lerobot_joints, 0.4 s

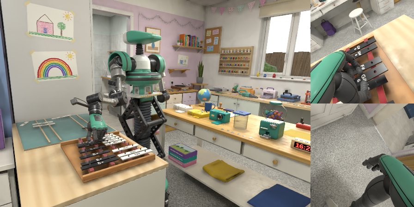R joints -15 8 0 138 0 -97 0, 316 -242 64, -24 -14 -96, 97 1 -24, 96, tips 15 -12 123, 21 106 124, 4 106 125, -13 107 122, -28 104 102. L joints -29 17 123 74 -2 -72 55, -379 693 72, 7 23 -97, 98 -21 2, 8, tips 19 -30 107, 18 -62 108, 7 -45 62, -10 -42 56, -22 -41 51. Torso joints 322. Base. Camera -1146 1140 442, 64 -74 -20, -75 -66 3
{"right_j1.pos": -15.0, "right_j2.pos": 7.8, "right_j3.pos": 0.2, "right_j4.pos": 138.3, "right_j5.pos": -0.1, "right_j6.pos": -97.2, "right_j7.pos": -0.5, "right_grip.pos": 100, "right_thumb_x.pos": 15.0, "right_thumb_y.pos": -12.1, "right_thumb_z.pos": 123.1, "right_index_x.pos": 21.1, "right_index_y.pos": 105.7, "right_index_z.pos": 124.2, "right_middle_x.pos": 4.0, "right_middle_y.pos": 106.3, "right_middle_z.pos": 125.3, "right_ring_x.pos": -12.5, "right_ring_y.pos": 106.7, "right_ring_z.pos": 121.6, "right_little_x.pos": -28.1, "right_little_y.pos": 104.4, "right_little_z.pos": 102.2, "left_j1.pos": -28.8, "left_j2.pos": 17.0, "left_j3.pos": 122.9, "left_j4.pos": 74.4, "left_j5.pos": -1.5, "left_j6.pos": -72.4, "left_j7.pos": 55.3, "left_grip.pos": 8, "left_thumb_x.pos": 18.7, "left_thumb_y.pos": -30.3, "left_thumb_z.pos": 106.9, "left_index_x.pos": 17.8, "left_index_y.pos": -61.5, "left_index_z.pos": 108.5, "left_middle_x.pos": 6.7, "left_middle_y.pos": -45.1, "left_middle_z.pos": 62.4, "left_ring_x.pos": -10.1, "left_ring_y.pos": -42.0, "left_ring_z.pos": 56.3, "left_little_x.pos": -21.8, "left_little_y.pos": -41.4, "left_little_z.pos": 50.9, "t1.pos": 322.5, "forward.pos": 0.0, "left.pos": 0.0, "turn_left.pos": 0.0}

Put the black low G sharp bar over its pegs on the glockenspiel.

{"right_j1.pos": -15.0, "right_j2.pos": 7.8, "right_j3.pos": 0.1, "right_j4.pos": 138.3, "right_j5.pos": -0.1, "right_j6.pos": -97.2, "right_j7.pos": -0.5, "right_grip.pos": 100, "right_thumb_x.pos": 14.9, "right_thumb_y.pos": -12.0, "right_thumb_z.pos": 123.1, "right_index_x.pos": 21.1, "right_index_y.pos": 105.6, "right_index_z.pos": 124.3, "right_middle_x.pos": 3.9, "right_middle_y.pos": 106.3, "right_middle_z.pos": 125.3, "right_ring_x.pos": -12.6, "right_ring_y.pos": 106.7, "right_ring_z.pos": 121.6, "right_little_x.pos": -28.2, "right_little_y.pos": 104.3, "right_little_z.pos": 102.2, "left_j1.pos": -30.0, "left_j2.pos": 17.3, "left_j3.pos": 123.7, "left_j4.pos": 70.5, "left_j5.pos": -1.0, "left_j6.pos": -69.0, "left_j7.pos": 54.8, "left_grip.pos": 0, "left_thumb_x.pos": 17.7, "left_thumb_y.pos": -39.3, "left_thumb_z.pos": 101.9, "left_index_x.pos": 19.4, "left_index_y.pos": -50.7, "left_index_z.pos": 103.0, "left_middle_x.pos": 6.8, "left_middle_y.pos": -44.3, "left_middle_z.pos": 62.9, "left_ring_x.pos": -10.1, "left_ring_y.pos": -43.0, "left_ring_z.pos": 55.3, "left_little_x.pos": -21.4, "left_little_y.pos": -41.4, "left_little_z.pos": 50.9, "t1.pos": 322.5, "forward.pos": 0.0, "left.pos": 0.0, "turn_left.pos": 0.0}
